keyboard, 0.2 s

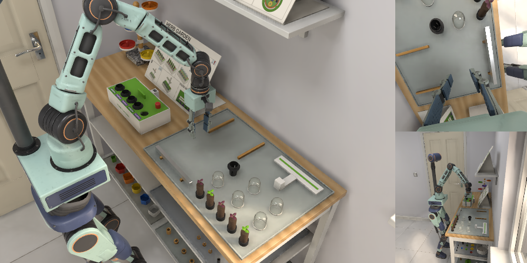R 5 921 1034, -1 100 0, -80 -1 -60, 52. Base. Camera 1058, 0 67 74, 100 0 0

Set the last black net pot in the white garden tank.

> d34 f4 s29
